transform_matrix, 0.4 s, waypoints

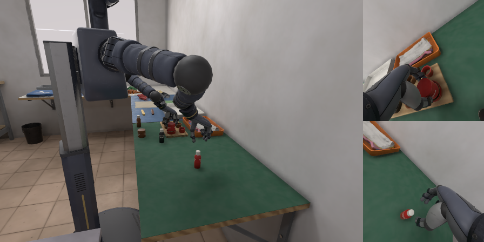R 390 -288 156, 0 0 -100, 99 -11 0, 44, tips 15 18 124, 23 76 125, 6 77 126, -10 40 66, -21 39 60. L 472 132 76, 0 -1 -100, -99 12 0, 45, tips 16 -15 124, 24 -75 125, 6 -74 125, -10 -43 56, -22 -42 51. Base. Camera -120 -930 522, 51 80 -33, 85 -53 3
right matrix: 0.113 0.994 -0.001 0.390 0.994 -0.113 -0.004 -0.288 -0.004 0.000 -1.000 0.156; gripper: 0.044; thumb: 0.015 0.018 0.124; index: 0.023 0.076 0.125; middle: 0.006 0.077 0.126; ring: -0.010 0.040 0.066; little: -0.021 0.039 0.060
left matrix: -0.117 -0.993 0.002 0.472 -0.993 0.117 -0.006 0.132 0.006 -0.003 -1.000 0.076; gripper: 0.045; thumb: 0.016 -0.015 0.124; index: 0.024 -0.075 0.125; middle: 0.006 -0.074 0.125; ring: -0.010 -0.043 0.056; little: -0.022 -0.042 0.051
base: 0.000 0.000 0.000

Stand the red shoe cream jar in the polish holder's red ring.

right thumb: 0.015 0.017 0.125; index: 0.023 0.077 0.125; middle: 0.006 0.077 0.125
left matrix: -0.118 -0.993 0.002 0.472 -0.993 0.118 -0.007 0.132 0.007 -0.003 -1.000 0.068; gripper: 0.030; thumb: 0.018 -0.038 0.120; index: 0.023 -0.064 0.123; middle: 0.006 -0.064 0.122; ring: -0.011 -0.042 0.056; little: -0.021 -0.041 0.052
